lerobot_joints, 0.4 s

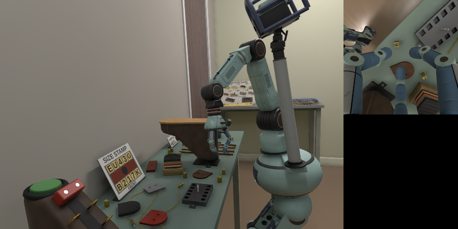R joints -51 5 116 6 49 34, 228 349 149, -8 19 -98, 98 21 -3, 33, tips 0 -25 146, 21 12 147, -21 12 147. Torso joints 276. Base. Camera 130 1334 485, 28 -95 -17, -96 -27 -8
{"j1.pos": -50.8, "j2.pos": 5.0, "j3.pos": 115.7, "j4.pos": 5.9, "j5.pos": 48.6, "j6.pos": 34.4, "grip.pos": 23, "thumb_x.pos": 0.0, "thumb_y.pos": -24.6, "thumb_z.pos": 146.1, "index_x.pos": 21.2, "index_y.pos": 12.2, "index_z.pos": 146.8, "middle_x.pos": -21.2, "middle_y.pos": 12.2, "middle_z.pos": 146.8, "t1.pos": 275.8, "forward.pos": 0.0, "left.pos": 0.0, "turn_left.pos": 0.0}

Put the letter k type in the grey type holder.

{"j1.pos": -50.9, "j2.pos": -0.2, "j3.pos": 124.2, "j4.pos": -7.2, "j5.pos": 51.5, "j6.pos": 30.7, "grip.pos": 23, "thumb_x.pos": 0.0, "thumb_y.pos": -24.5, "thumb_z.pos": 146.1, "index_x.pos": 20.8, "index_y.pos": 12.6, "index_z.pos": 146.9, "middle_x.pos": -20.8, "middle_y.pos": 12.6, "middle_z.pos": 147.0, "t1.pos": 275.7, "forward.pos": -0.1, "left.pos": 0.0, "turn_left.pos": 0.0}
